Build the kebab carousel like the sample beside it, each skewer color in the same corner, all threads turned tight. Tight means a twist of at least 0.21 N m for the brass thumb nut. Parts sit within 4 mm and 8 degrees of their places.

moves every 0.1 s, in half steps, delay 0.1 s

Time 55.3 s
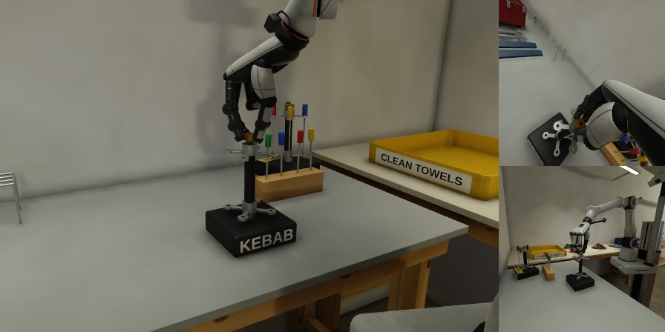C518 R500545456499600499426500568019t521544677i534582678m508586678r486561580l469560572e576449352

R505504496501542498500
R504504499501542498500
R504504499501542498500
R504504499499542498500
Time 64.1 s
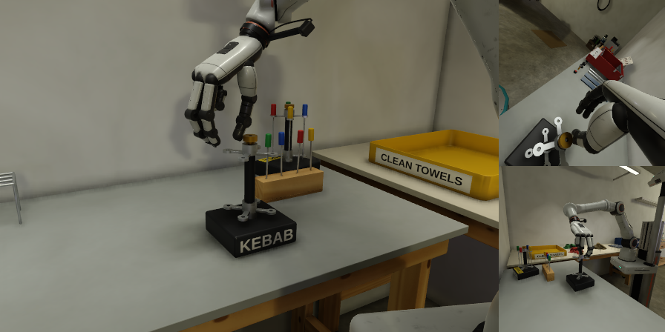C518 R490545454499600501424500435038t518540675i534600678m509600678r486557594l470555584e559466387

R546502495498460499500t501490502
R545502490499464496500t505490502
R532500489499478496500t509494502
R512498492t510500501
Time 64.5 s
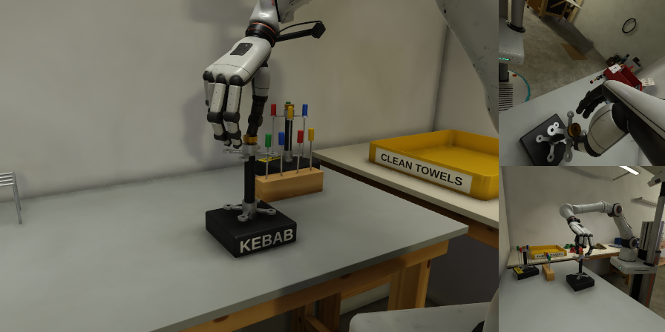C518 R498546453499600501443500418052t517527677i534600678m509600678r486557594l470555584e558469390

Rt508503500
Rt505505499
R504498499t501505499i500497500m500497500
R513496511t498504499i500495500m500495500
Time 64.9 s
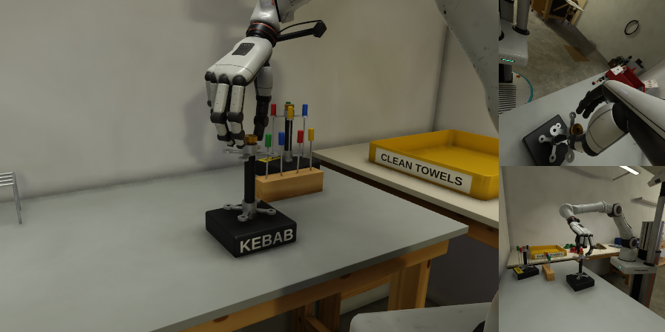C518 R498546453500600501443500418050t524527677i534599678m509600678r486557594l470555584e558469390

R520496521i500495500m500495500
R515496517i500495500m500495500
Rt499500500i500495500m500495500
Ri500495500m500495500
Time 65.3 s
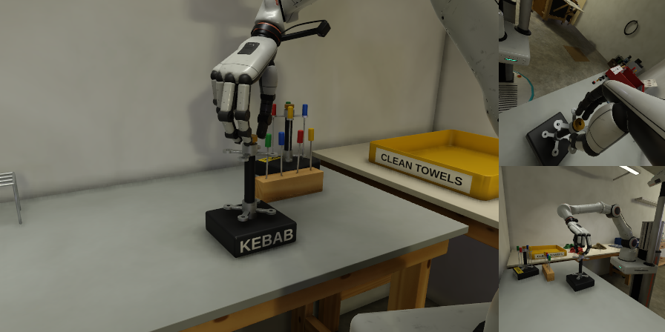C518 R501545456500600500443500418040t522531677i534592678m509593678r486557594l470555584e558471393

R503498497i500495500m500495500
Ri500495500m500495500
R502500499500506500500i500495500m500495500
R502500499500534500500i500495500m500499500
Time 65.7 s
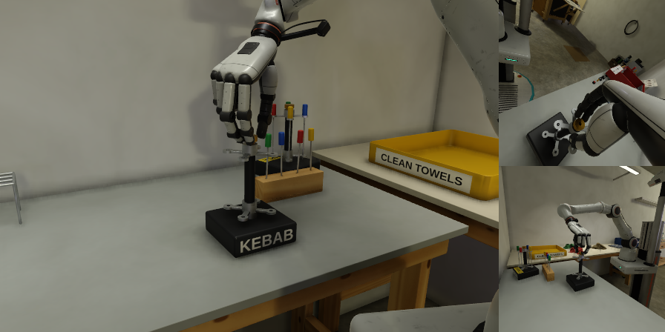C518 R501545456500600500441500419035t522531677i534586678m509587678r486557594l470555584e559471392

R504498499500566500500i500495500
R505496496501586502500t500505499i500499499m500498499
R505496496502596501500t501513498i499496498m499493497r500500497l500500498
R504496499502596501500t501522496i498492497m499488496r500500496l500500496
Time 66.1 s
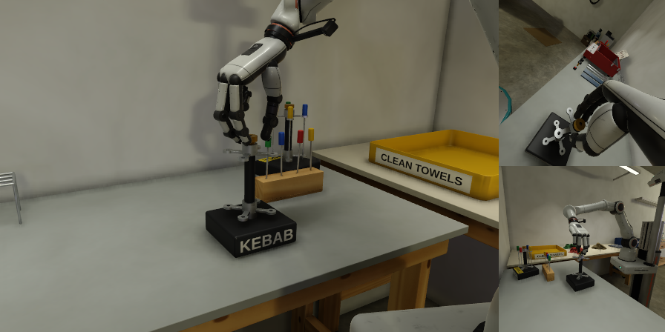C518 R501546456502600498406501465028t522536676i534583678m509588678r486557593l470555584e567459379

R504494499505590503500t502523494i498489496m499486494r500500496l501500496
R506494500505586503500r500500496l501501496
R508494500505574503500t501517495i498489496m499485494r499500496l501501496
R506494498504564501500i498489497r499500496
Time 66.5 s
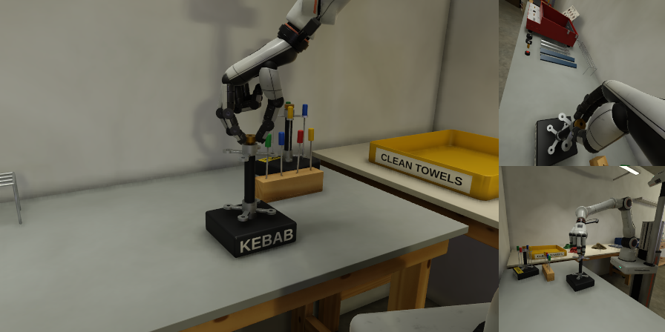C518 R500546455500600498404500527017t523545674i534581677m508587678r486557588l470556578e573451362

R506494498504560499500t500516496m500484494r500501496l500501497
R508496498504554499500t500517495i497488496m500482493r500501496l500501497
R508496498504546499500t500517495i497487496r500501496l500501497
R508496498501542498500m499480493l500501497
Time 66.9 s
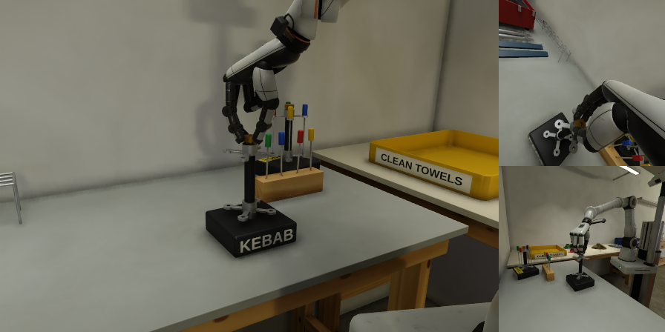C518 R500545456499600499422500562017t523545675i534580678m509587679r486558583l470558575e576449353

R510498497501542498500m499480492r500502498l500501498
R510498497501542498500
R509498495501542498500
R507500496501540498500t501518495r499502499l500501499
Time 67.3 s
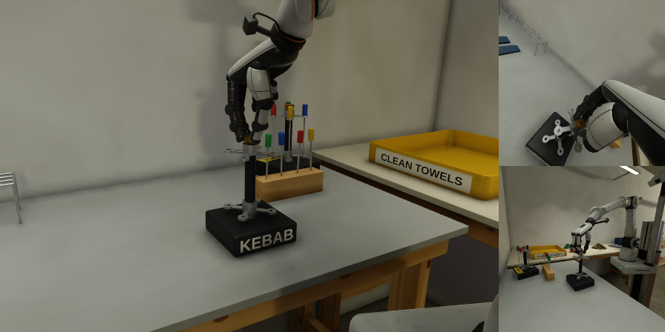C518 R500545456499600500445500584017t523545675i534580678m510587679r486559581l469559573e577448348

R507500496501540498500
R510498497499542498500
R509498495499542498500
R509500495499548496500
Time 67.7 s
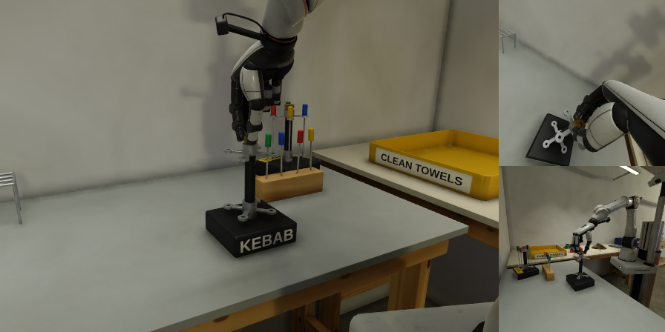C518 R500545456498600500473499596017t524544675i534580678m510586679r486561580l469560572e576448348

R507500496499558496500
R506500498499566498500
R505500496499576498500
R505500495499588496500
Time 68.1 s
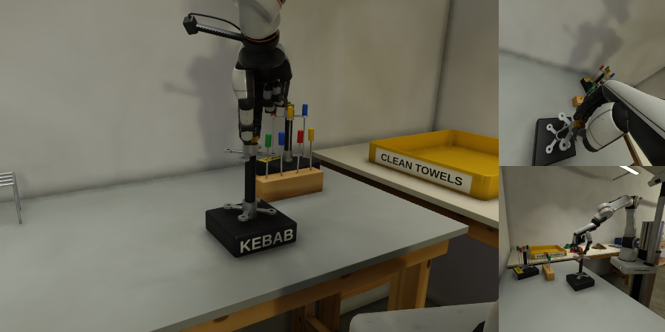C518 R500545456498600500521500598017t524544676i534579678m510585679r486561580l469560572e569450352

R505500495499596496500
R503500495498596499500
R501500496498596499500
R500500494498596499500
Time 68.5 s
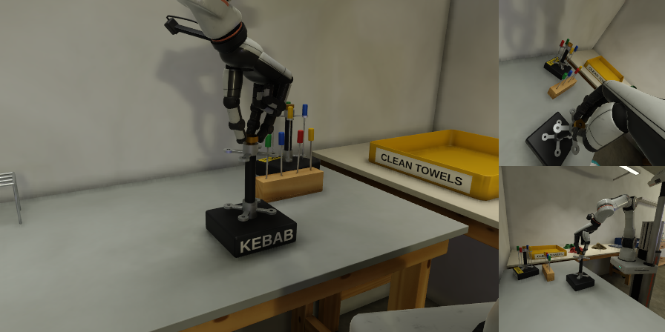C518 R501545457499600502580500559017t524544676i534579678m510585679r486561580l469560572e553457365

R500500492496582499500t499519494i497489496r500501499
R500500492496546499500
hold
hold
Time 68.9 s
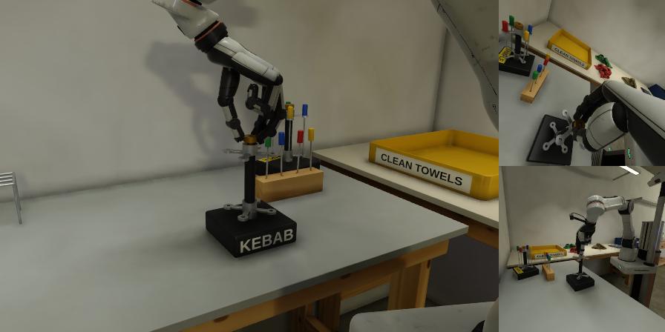C518 R501545457500600501597500526017t524544676i534579678m510585679r486561579l469560572e545464373

hold
R499500490t498517495i498490496m498483493
R499500490498502501500t499508498i499495498m499492497
Rt500499500i500501500m501500500
R499500490498494501500m501501500
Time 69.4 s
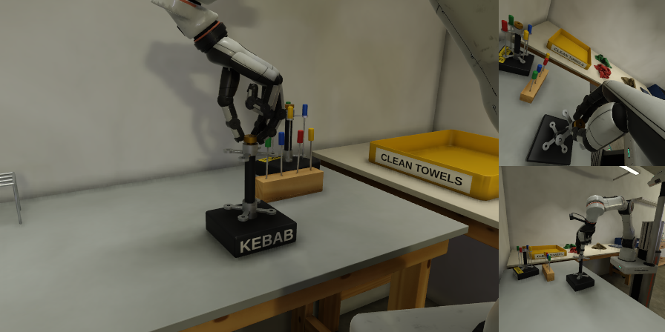C518 R501545457500600501597499525018t525544676i535580678m509586680r486561579l469560572e545465373

R499498490498460501500t499498500i499501500m500501500
R502496491498426501500t499498500i499500499m500501499
R502496493500408500500t499496500i499501499m500503499
R501498496501404502500t498492500i500511499m500510498r500498506l501498505
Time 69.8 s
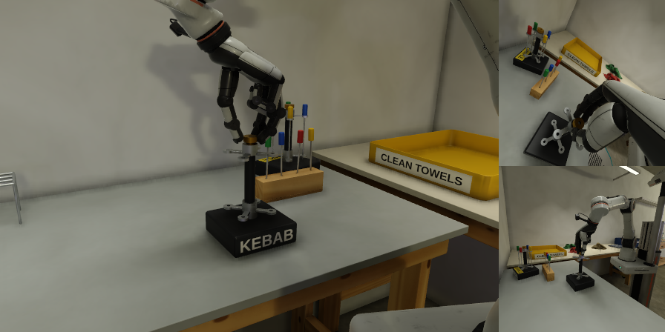C518 R500545456501600499581500559024t524542676i535586679m510588680r486561579l469560572e554457364

R500498494501402502500t498494501i499512499r500498505l500498504
R503496495501402502500t498498501i498510499m499504500r500497509l501497508
R505496496503412503500t499502501i499502500m500499500r500500505l500499504
R505496496503422503500t499503500i500498500m500498500r500501505
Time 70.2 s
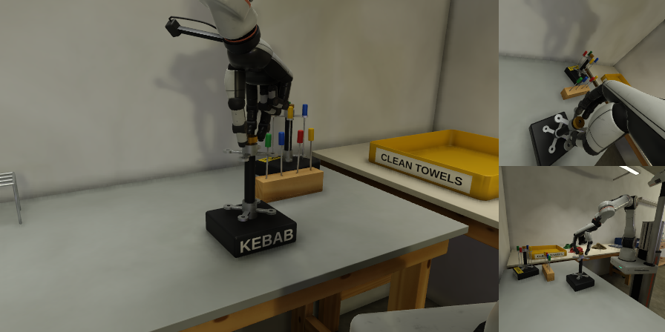C518 R500545456501600499522501597040t522536677i533598678m509597678r486558587l469556579e569450352

R503496497501430504500r500500503l501500502
R504496499501440502500r500500503l501500502
R504496501501452502500r500499502l501500502
R504496499501456504500r500499502l500500502
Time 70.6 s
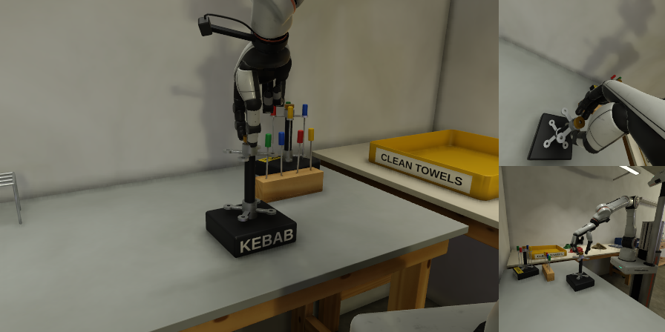C518 R501545455501600499474501596036t522538676i534596678m509595678r486559591l470556581e575448348

R504498499501458504500l500500502
R504498499501460502500r500499501l500500502
R504498499501460502500r500499501l501499502
R504498501501460502500
